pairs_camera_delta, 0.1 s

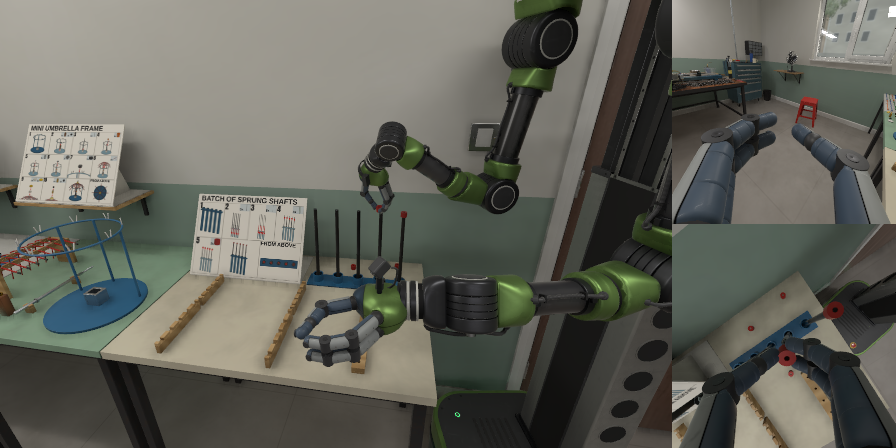R 129 -54 1002, 21 76 61, 77 26 -58, 8, tips 0 -13 145, 12 10 146, -12 14 146. L -34 155 446, -87 28 -40, -48 -31 82, 16, tips 0 17 146, 12 -16 147, -12 -16 146. Base. Camera 1364, -2 -92 -40

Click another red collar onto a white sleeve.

R: position x=+3 y=+1 z=+6 rotation rx=+2.8 ry=+0.3 rz=-1.5 grip=-8 thumb thumb_x=+0 thumb_y=+10 thumb_z=-4 index index_x=+0 index_y=-8 index_z=-3 middle middle_x=+0 middle_y=-12 middle_z=-5 | L: position x=+0 y=+0 z=+0 grip=+1 thumb thumb_x=+0 thumb_y=+0 thumb_z=+0 index index_x=+0 index_y=+0 index_z=+0 middle middle_x=+0 middle_y=+1 middle_z=+0 | base forward=+0 left=+0 turn_left=+0.0
